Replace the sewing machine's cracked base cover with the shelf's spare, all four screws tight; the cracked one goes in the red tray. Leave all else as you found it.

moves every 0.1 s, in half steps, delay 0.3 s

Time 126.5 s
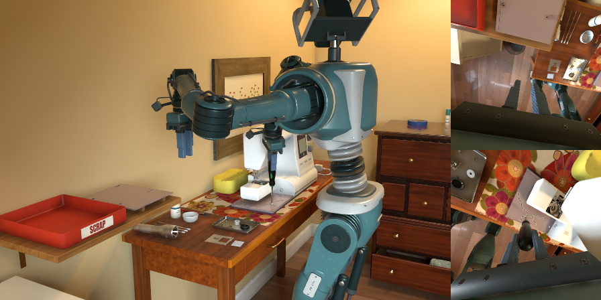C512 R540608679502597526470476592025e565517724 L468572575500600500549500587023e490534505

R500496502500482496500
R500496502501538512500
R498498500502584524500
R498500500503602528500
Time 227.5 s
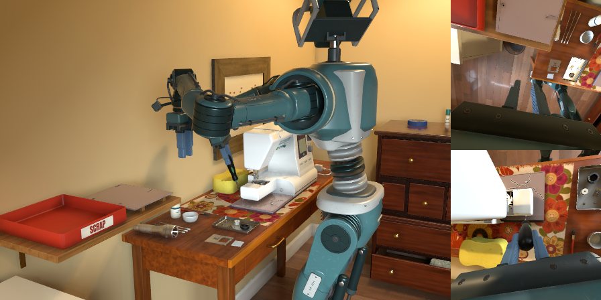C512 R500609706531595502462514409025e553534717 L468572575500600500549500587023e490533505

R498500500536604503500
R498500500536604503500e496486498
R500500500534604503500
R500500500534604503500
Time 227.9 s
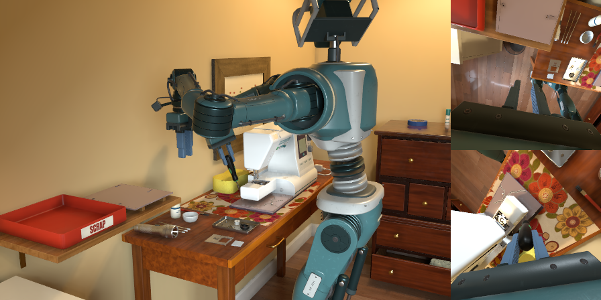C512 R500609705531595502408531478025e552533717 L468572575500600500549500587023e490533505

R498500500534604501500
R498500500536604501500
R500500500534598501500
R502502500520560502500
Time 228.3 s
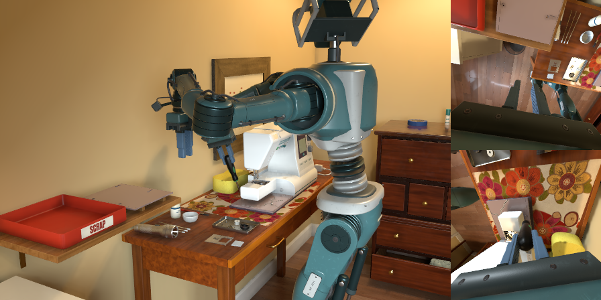C512 R500609705531595502416527548025e552531716 L468572575500600500549500587023e490534505

R502506500506522501500
hold
hold
R500504500486456499500
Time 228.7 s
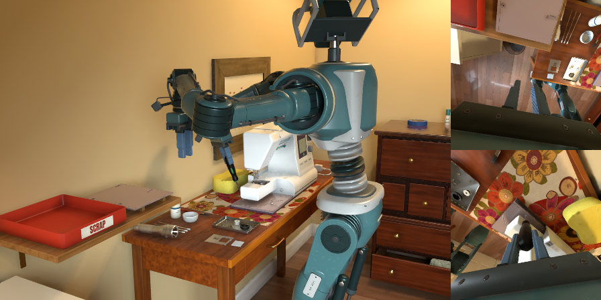C512 R500609706531595502457513589025e551531716 L468572575500600500549500587023e490533505

R500504500470412499500
R500504500464396499500
R500504500464394499500
R500504500464394499500
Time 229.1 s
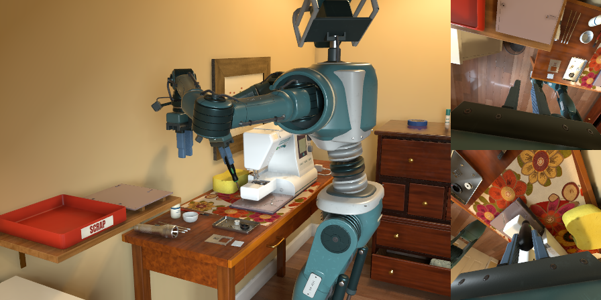C512 R499609705532595502432522570025e551532716 L468572575500600500549500587023e490533505

R500504500464396499500
R502504500464396499500
R502504500464394499500
R502504500464394499500e506498503
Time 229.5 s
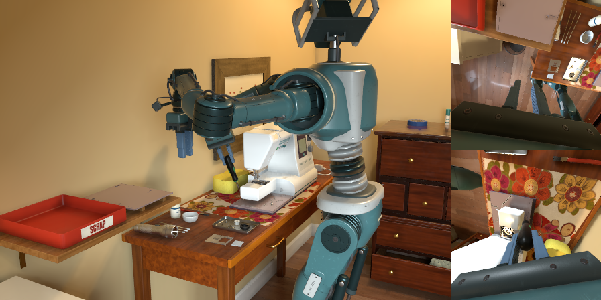C512 R499609705532595502406532494025e552534716 L468572575500600500549500587023e490534505

R500504502464396499500
R500504502464396499500
R500504502464396499500
R500504502464396499500
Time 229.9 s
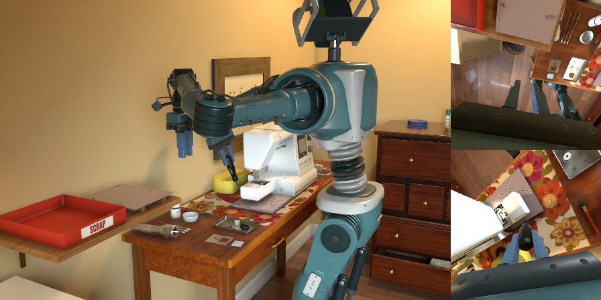C512 R500609705532595502441522422025e552534716 L468572575500600500549500587023e491533505

R500504502464396499500
R500504502464396501500
R500504502464396501500
R500504502464396499500
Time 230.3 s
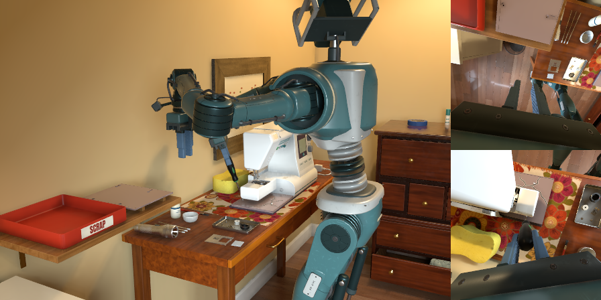C512 R500609706533595502514497401025e552536716 L468572575500600500549500587023e491533505

R498504502464396499500
R498504502464396499500
R498504500464396499500
R498504500464394499500
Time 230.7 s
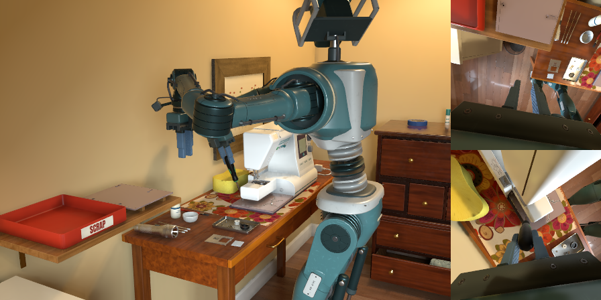C512 R500609706532595502578474444025e553537717 L468572575500600500549500587023e491533505

R500504500464396499500
R500504500464396501500
R500504500464396499500
R498504500464396499500
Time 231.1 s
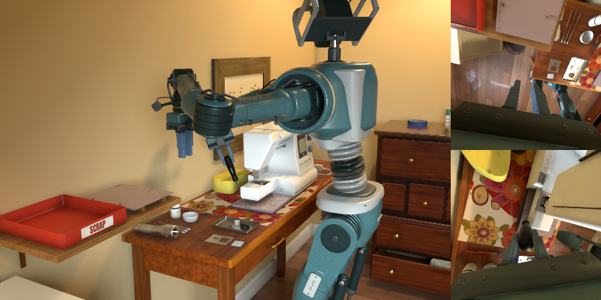C512 R499609706532595502592468523025e553538717 L468572575500600500549500587023e491533505

R498504500464396499500
R500504500464396499500e498498500
R500504498468404501500
R500500500480440502500
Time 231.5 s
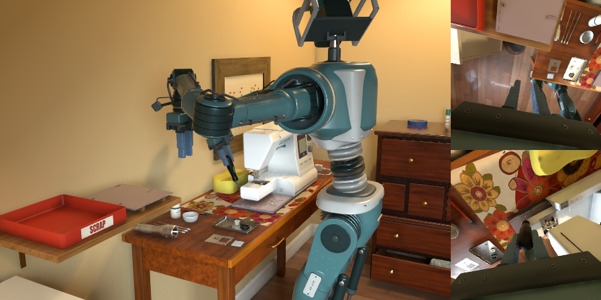C512 R499609706532595501546483587025e553539717 L468572575500600500549500587023e491533505

R498496500494484501500
R498496500514540501500
R500496500530582503500
R500498502534600503500
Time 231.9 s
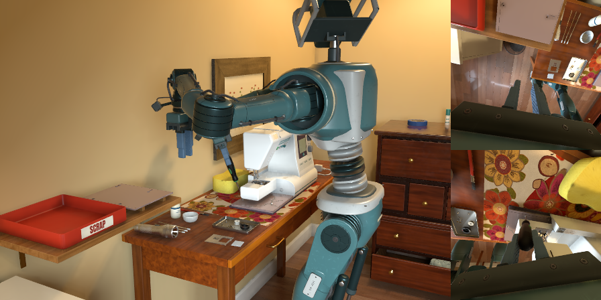C512 R499609706532595501503498600025e553539717 L468572575500600500549500587023e490533505

R500498502534604503500
R500500500534604503500
R502500500536604501500
R502500500534604501500
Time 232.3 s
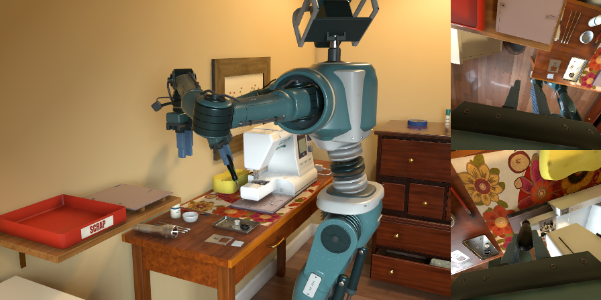C512 R499609706531595502565477572025e553538717 L468572575500600500549500587023e490533505

R500498500534604503500
R500498500536604503500e500486500
R502500500536604503500
R502500500534604501500
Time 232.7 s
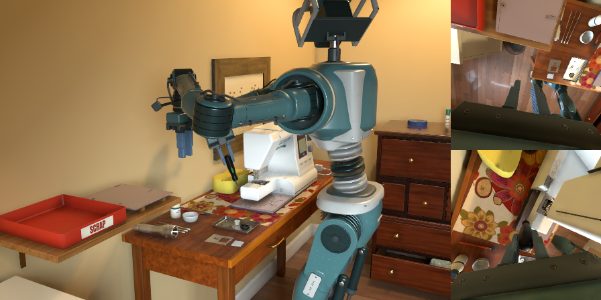C512 R499609706531595501595469498025e553538717 L468572575500600500549500587023e490533505

R502498500534604501500
R500500500536604503500
R500500498536604503500
R502498498534604501500
